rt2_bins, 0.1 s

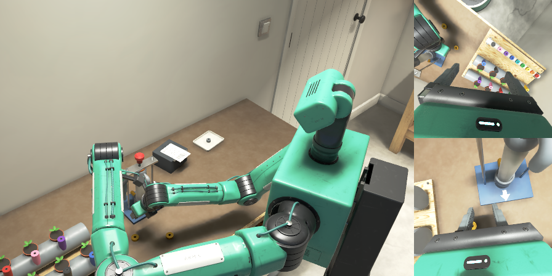R 639 10 84, 48 -22 -85, -40 -92 1, 44. L 585 242 350, 0 0 -100, 0 100 0, 110. Base. Camera 14 989 1346, 28 -74 -61, -91 -41 7

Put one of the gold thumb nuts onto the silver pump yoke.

0 125 136 127 135 143 128 154 128 128 128 128 128 128 0 128 128 128
